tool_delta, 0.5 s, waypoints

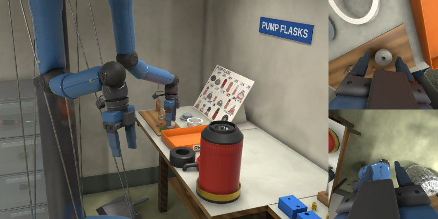R -111 471 996, 14 99 -10, -57 0 -82, 60. L 46 697 1822, 0 100 0, -32 0 -95, 72. Base. Camera 735, 1 33 94, 100 -2 0

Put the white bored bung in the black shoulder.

R500500500 L500500510500500500463 B501500500
